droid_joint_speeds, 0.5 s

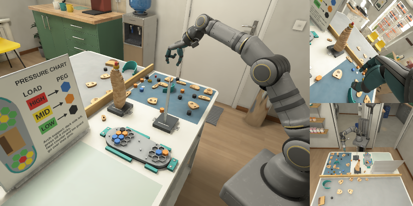R joints 4 41 -2 43 23 65 -38, 651 21 242, 2 1 -100, 88 48 2, 21, tips 13 16 104, 13 63 106, 6 36 62. Torso joints 514. Base. Camera 55 617 596, 62 -53 -58, -61 -79 7

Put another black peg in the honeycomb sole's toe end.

[0.00, 0.01, 0.00, -0.01, 0.00, 0.00, 0.00, 0.73, 0.000, 0.000, 0.000, 0.000, 0.000, 0.000, 0.000, 0.000, 0.000, 0.000, 0.002, -0.006, -0.050]
